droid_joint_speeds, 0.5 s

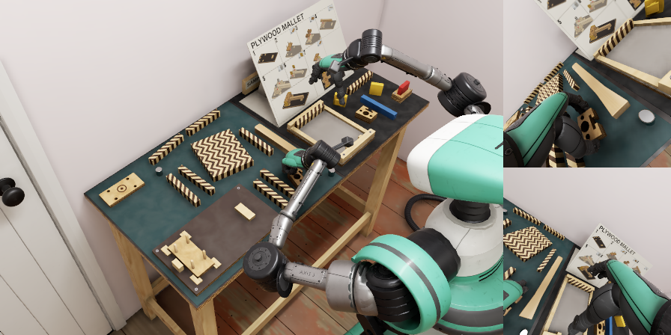R joints 105 32 -60 92 -118 100 -129, 588 -104 256, 0 0 -100, 100 0 0, 96, tips 15 -12 123, 21 106 124, 4 106 125, -13 107 122, -28 104 102. L joints 72 28 -64 109 34 -92 62, 538 24 22, 0 1 -100, -100 6 0, 53, tips 15 -13 124, 24 -81 125, 6 -81 125, -10 -40 64, -21 -39 58. Torso joints 182. Base. Camera -109 709 1116, 52 -41 -75, -62 -79 0

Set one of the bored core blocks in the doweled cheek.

[0.00, 0.00, 0.00, 0.00, 0.00, 0.00, 0.00, 0.00, 0.000, 0.000, 0.000, 0.000, 0.000, 0.000, 0.000, 0.000, 0.000, 0.000, 0.000, 0.000, 0.000, 0.000, 0.000, 0.19, -0.04, 0.11, 0.01, 0.18, -0.19, -0.03, 0.61, 0.002, -0.008, -0.004, 0.000, 0.009, -0.002, -0.002, 0.009, -0.003, 0.000, -0.001, -0.009, -0.001, -0.002, -0.007, 0.000, 0.000, 0.000, 0.000]
